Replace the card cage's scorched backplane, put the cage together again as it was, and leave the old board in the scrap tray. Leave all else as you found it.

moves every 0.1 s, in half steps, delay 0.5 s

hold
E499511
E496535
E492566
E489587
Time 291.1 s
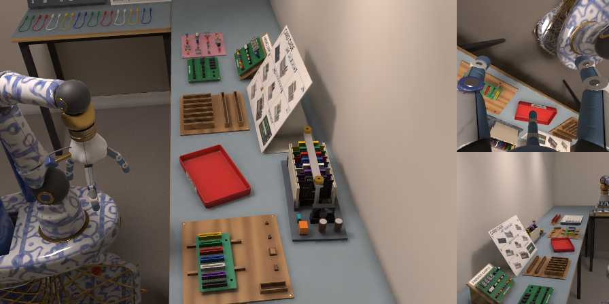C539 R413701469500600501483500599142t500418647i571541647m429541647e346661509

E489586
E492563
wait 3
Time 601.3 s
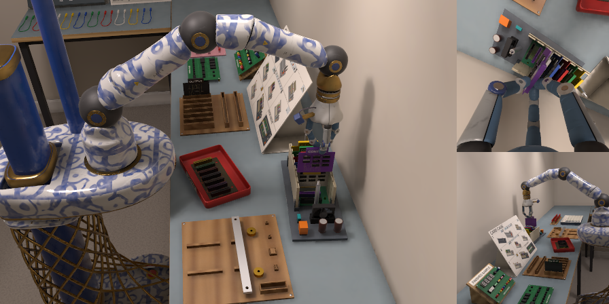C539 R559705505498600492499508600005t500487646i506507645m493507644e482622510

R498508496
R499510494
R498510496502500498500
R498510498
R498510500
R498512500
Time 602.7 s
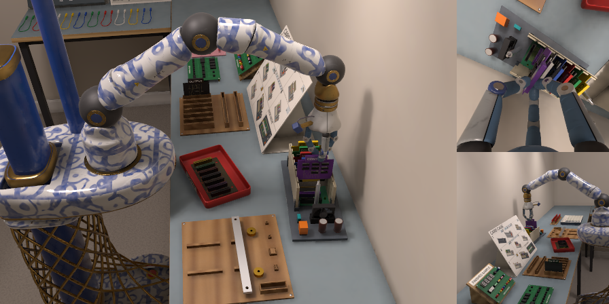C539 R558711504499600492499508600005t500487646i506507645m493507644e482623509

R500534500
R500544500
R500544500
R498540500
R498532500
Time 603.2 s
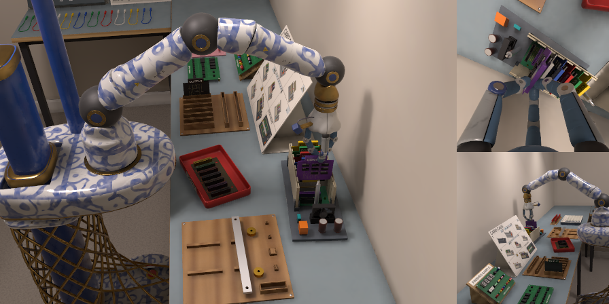C539 R558713504499600492499508600005t500487646i506507645m493507644e483623509

R498518500
hold
hold
R500498500t500505498i496496498m504497498
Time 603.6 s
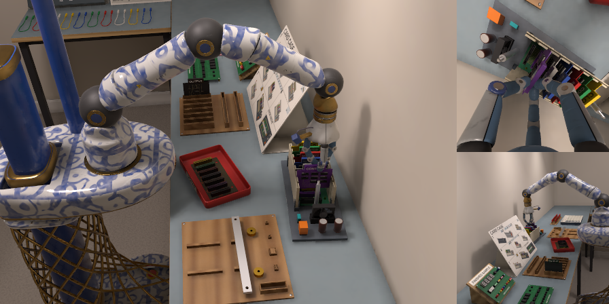C539 R559722504499600492499508600005t500487646i506507645m493507644e485627509

Rt500501500i499500500m501500500
Rt500499500i501500500m499500500
Rt500499500i502500500m498500500
Rt500498499i502501499m498501499
hold
Rm498501500
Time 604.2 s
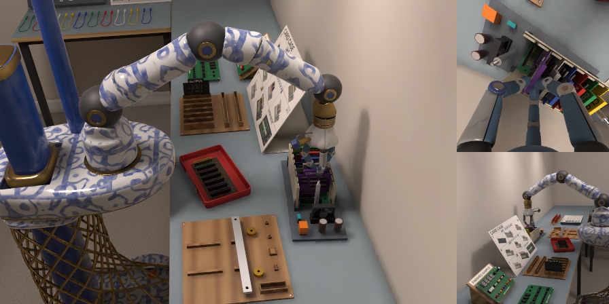C539 R558724504499600492499508600007t500486647i507507645m493507645e485627509

hold
R500496500t500499500i502501501m497501501
R500480500m497502501
R498464504t500499500i502501501m498501501
R486464521t500499500i503500501m498500501
R472474542i504500501m497500501
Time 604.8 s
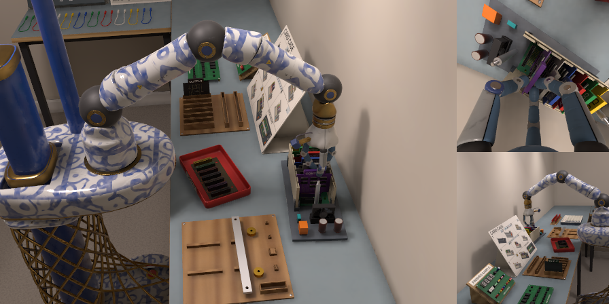C539 R558724504499600492499508600011t500484646i509508644m491508644e485627509

R456484568502498502500i504500501m497500501
R446488586
R439490593502498500500
R437492595m499500501
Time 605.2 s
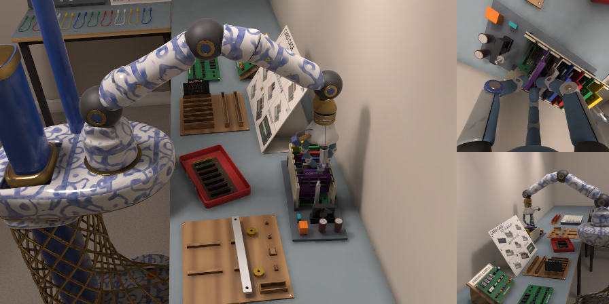C539 R558719505499600492499508600015t500483646i511509645m488509645e483624510

R437494597502498500500e464468545
R437496597e466474545
R437496597502498502500e466478541
R437498595
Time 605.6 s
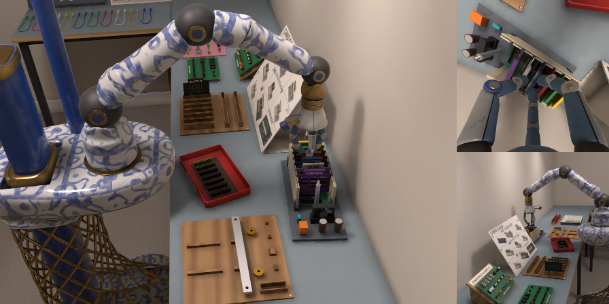C539 R549716520499600493498507600018t500482646i514509646m486509646e476615516

R437498595
R437498597502498500500
R437500597
R437500595
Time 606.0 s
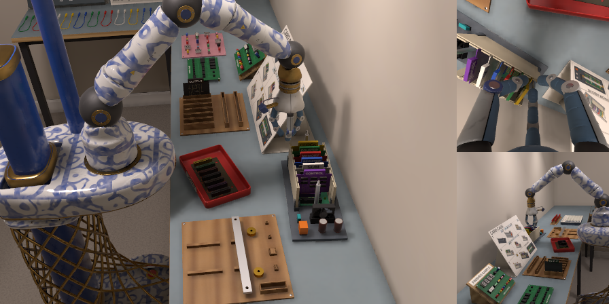C539 R535715540499600494497506600019t500482646i515509646m485509647e469609525

R437500595502498502500
R437500597
R437502597504498500500
R437502595
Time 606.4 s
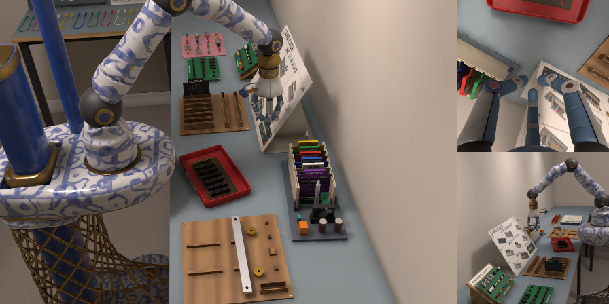C539 R522715560499600495496505600019t500482646i515509646m485509647e462607533

R437502595
R439502595
R439502595502498500500
R437504595
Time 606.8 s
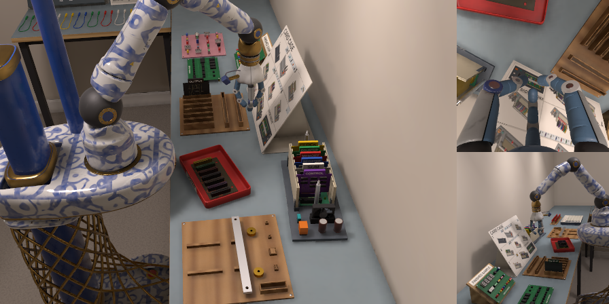C539 R509715580499600496495504600019t500482646i515509646m485509647e458607541

R437504595
R437506597502498500500
R437506595504498500500
R437506595
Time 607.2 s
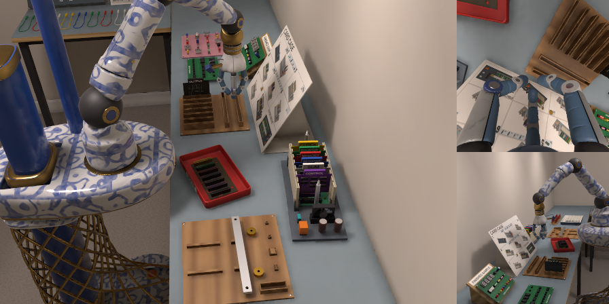C539 R496715600499600497494503600019t500482646i515509646m485509647e454609551

R437508595
R442512591504498500500
R451516576
R463518555504498498500
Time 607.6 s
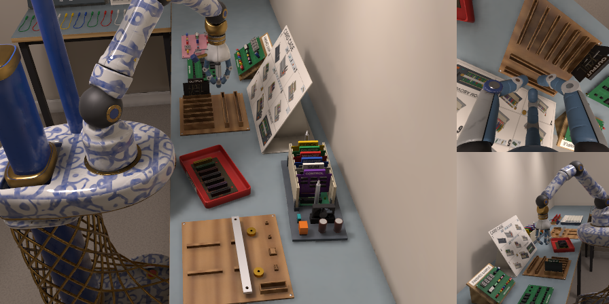C539 R483716621499600497493503600019t500482646i515509646m485509647e450615561

R479518530
R493516511
R502510500
hold
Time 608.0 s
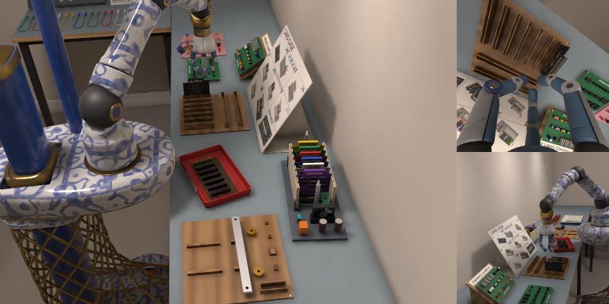C539 R471718640499600499492501600019t500482646i515509646m485509647e446624572

hold
hold
R500500500
hold
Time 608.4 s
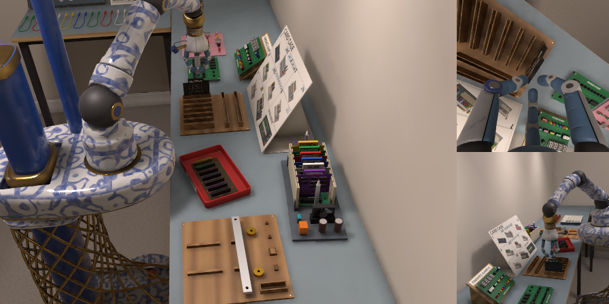C539 R467722646500600500491500600019t500482646i515509646m485509647e444627575

R500502500
R500508500
R498514500
R498520500t500502501i499499501m503498500
R500524500t500504501i497498501m505497500
R500524500t500505500i496497500m505497500
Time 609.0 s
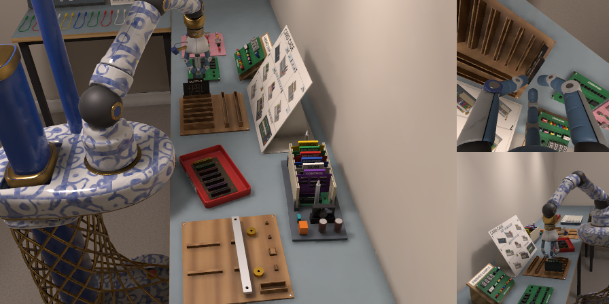C539 R467722646500600500491500600019t500482646i515509646m485509647e444627575

R500516500t500505500i495497500m504498500
Rt500504497i496497497m504497497
Rt500508496i492495495m508494495
Rt500510494i490493493m511492492
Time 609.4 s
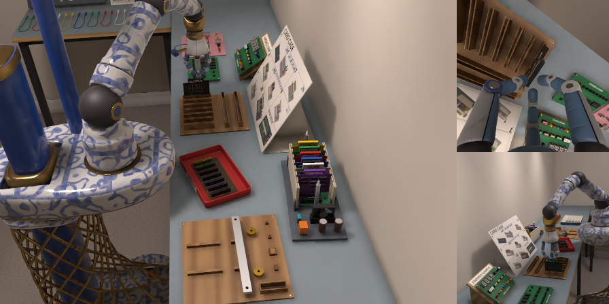C539 R467726646500600500491500600017t500483647i515509647m486508647e445629576

R500494500i492494495m509492494
R500470500t500511495i494493496
R502444498i492493495m508493495
R510432483498500500500
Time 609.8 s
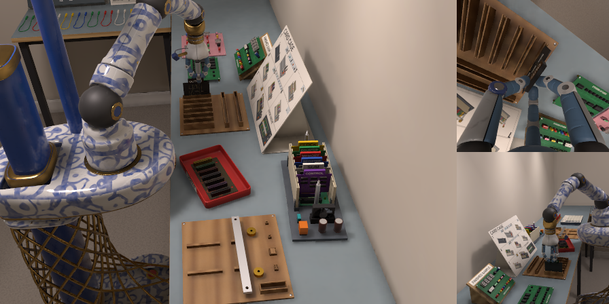C539 R467728646500600500491500600009t500486647i510507646m490507646e445630577

R521436466
R537446441e504450458
R549454422498502502500
R556460411
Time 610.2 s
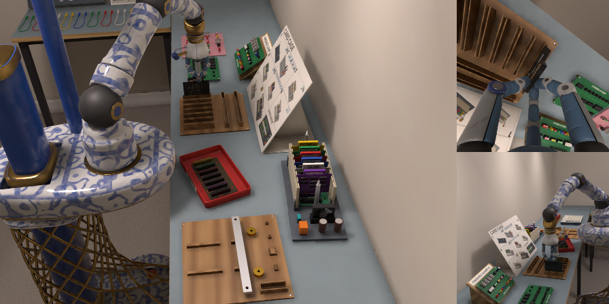C539 R467725646500600500491500600005t500487646i507506645m493506645e445627575

R559466407496502500500
R559470407
R559472407
R561476405498502502500
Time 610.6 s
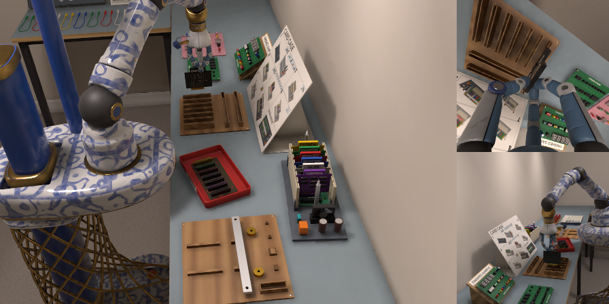C539 R473713637500600500492500600005t500487647i507506644m494506645e445617566

R561480405496502502500
R559482405
R559482405
R561484403498502500500
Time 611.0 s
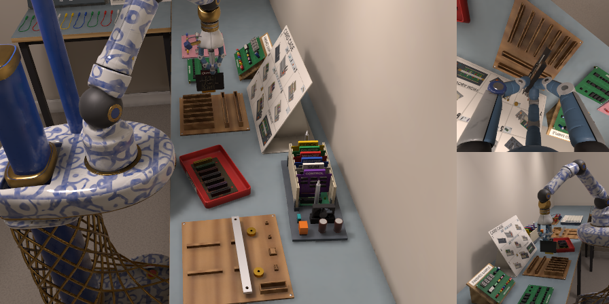C539 R485706618500600499493501600005t500487647i507506644m494506645e448608554

R561486405
R561486405496502500500
R561488403
R561490405
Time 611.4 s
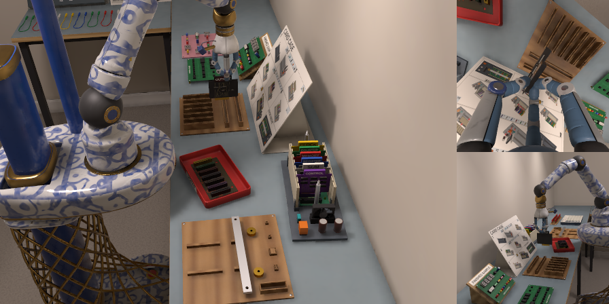C539 R497702598499600497494503600005t500487647i507506644m494506645e450603543

R561490405498502502500
R561490403
R561492403
R559494403498502500500
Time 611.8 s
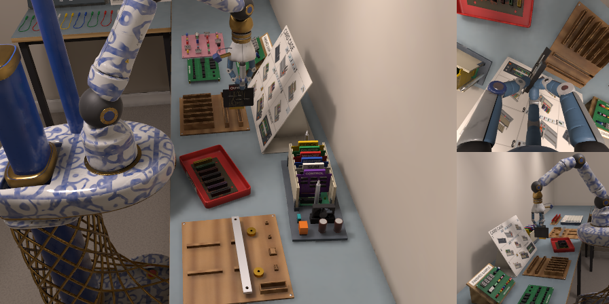C539 R510699578499600496495504600005t500487647i507506644m494506645e453601534

R561494405
R561496405e528516480
R561498403496500500500e532518479
R561500405496502500500e537522473
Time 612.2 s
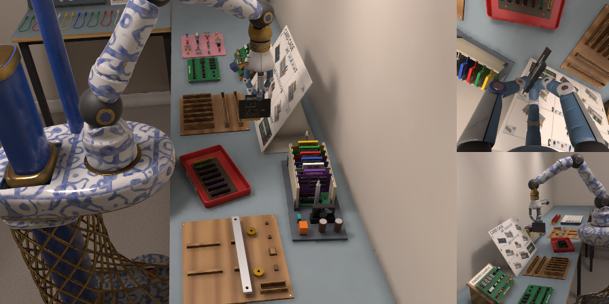C539 R522697557498600495496505600005t500487647i507506644m494506645e457601527

R561502403i494493496m507492495e539528469
R561504405498502498500
R561506405
R559512407498502500500
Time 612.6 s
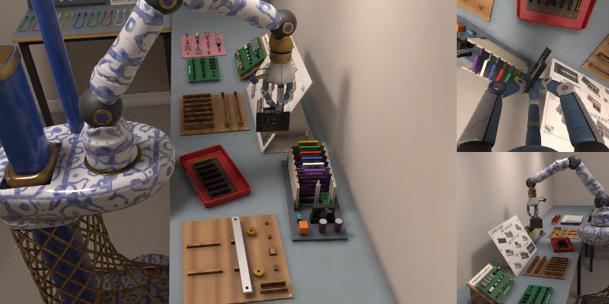C539 R535696537498600495496505600005t500487647i507506644m494506645e464605522

R554518410498502500500
R544526430
R530530453496502498500
R514532475
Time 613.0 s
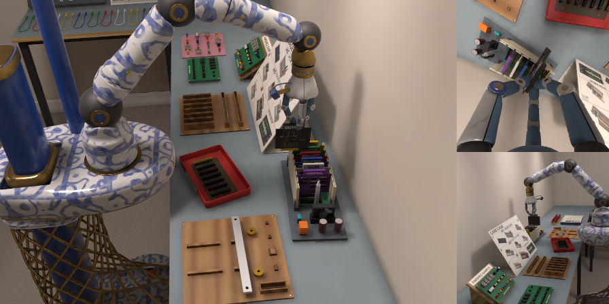C539 R547696517498600493498507600005t500487647i507506645m494506645e473612515

R505528492
R500516500
hold
hold
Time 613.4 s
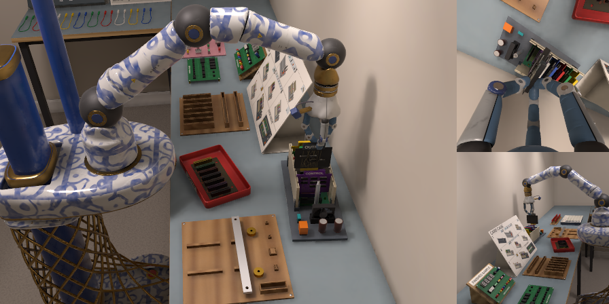C539 R558701501497600492499508600005t500487647i507506645m494506645e481621509

hold
hold
R500502500502500500500
R498506498
